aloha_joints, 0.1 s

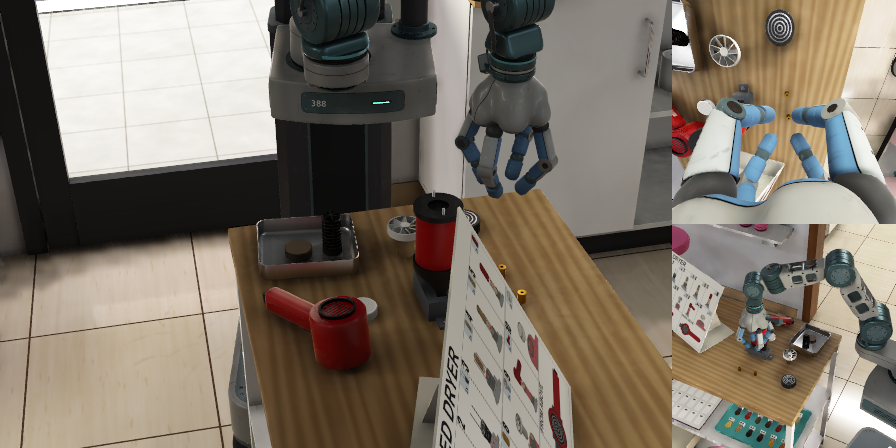R joints -6 -28 27 88 0 66 -24, 576 256 168, 0 -1 -100, 52 85 -1, 36, tips 0 -29 156, 27 0 156, 0 26 156, -26 0 156. Torso joints 587. Base. Camera 1844 55 901, -84 -2 -53, -1 100 -3
[-0.108, -0.489, 0.468, 1.534, 0.006, 1.146, -0.427, 0.22, 0.000, -0.029, 0.156, 0.027, 0.000, 0.156, 0.000, 0.026, 0.156, -0.026, 0.000, 0.156, 0.587, 0.000, 0.000, 0.000]

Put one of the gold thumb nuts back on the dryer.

[-0.103, -0.510, 0.535, 1.616, -0.001, 0.986, -0.412, 0.10, 0.000, -0.019, 0.153, 0.013, 0.000, 0.150, 0.000, 0.011, 0.150, -0.011, 0.000, 0.150, 0.587, 0.000, 0.000, 0.000]
